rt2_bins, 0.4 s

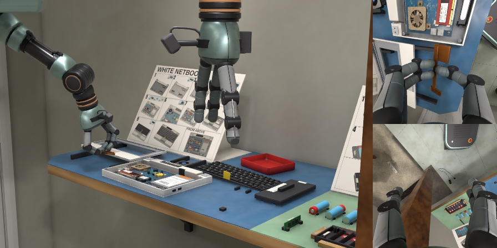R 365 -367 304, 0 0 -100, 0 100 0, 126, tips 0 -75 146, 12 74 147, -12 74 147. L 249 454 56, 29 13 -95, -78 -55 -31, 1, tips 0 9 129, 12 -8 131, -12 -8 131. Base. Camera 150 -1132 467, 21 96 -20, 98 -21 0

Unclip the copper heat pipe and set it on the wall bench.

0 128 128 128 128 128 128 0 128 128 128 128 128 128 128 128 128 109 138 97 113 147 129 255 128 128 128 128 127 129 128 128 128 128 128 128
